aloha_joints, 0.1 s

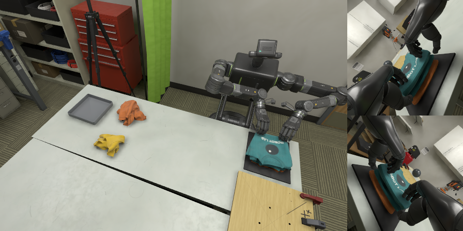R joints 123 2 -101 119 39 -87 94, 474 119 78, 42 -1 -91, 81 46 37, 35, tips 15 22 124, 21 72 126, 4 72 125, -12 72 122, -28 74 109. L joints 92 89 -73 143 46 -45 40, 475 253 76, 42 -1 -91, -80 48 -37, 36, tips 15 -21 124, 21 -72 125, 4 -72 125, -13 -72 121, -28 -74 109. Torso joints 102. Base. Camera 1385 -140 1026, -65 -21 -73, -34 94 2
[1.598, 1.547, -1.282, 2.498, 0.807, -0.785, 0.703, 0.38, 0.015, -0.021, 0.124, 0.021, -0.072, 0.125, 0.004, -0.072, 0.125, -0.013, -0.072, 0.121, -0.028, -0.074, 0.109, 2.153, 0.037, -1.765, 2.078, 0.687, -1.515, 1.643, 0.37, 0.015, 0.022, 0.124, 0.021, 0.072, 0.126, 0.004, 0.072, 0.125, -0.012, 0.072, 0.122, -0.028, 0.074, 0.109, 0.102, 0.000, 0.000, 0.000]

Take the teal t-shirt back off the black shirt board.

[1.614, 1.545, -1.267, 2.500, 0.850, -0.815, 0.688, 0.37, 0.015, -0.021, 0.125, 0.021, -0.072, 0.125, 0.004, -0.073, 0.125, -0.013, -0.072, 0.122, -0.028, -0.074, 0.109, 2.158, 0.048, -1.748, 2.083, 0.706, -1.504, 1.631, 0.37, 0.015, 0.022, 0.124, 0.021, 0.072, 0.126, 0.004, 0.072, 0.125, -0.012, 0.072, 0.122, -0.027, 0.074, 0.109, 0.102, 0.000, 0.000, 0.000]
